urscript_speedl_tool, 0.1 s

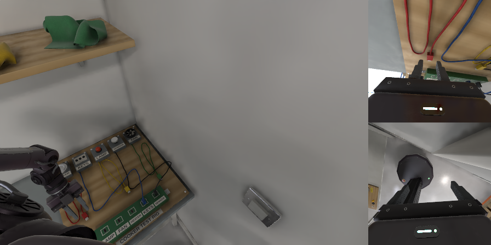R 247 691 -61, 0 100 0, 92 0 -39, 110. L -410 754 242, 37 86 -34, 68 0 74, 34. Base. Head 23 46. Camera 796, 0 71 70, 100 0 0

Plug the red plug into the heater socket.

speedl(in_tool([0.000, 0.000, 0.000, 0.00, 0.00, 0.00]), a=5) # right
rq_move(0) # right
speedl(in_tool([0.038, -0.002, 0.056, -0.01, -0.02, -0.03]), a=5) # left
rq_move(177) # left
set_base([0.000, 0.000, 0.00])
set_head([0.00, 0.00])
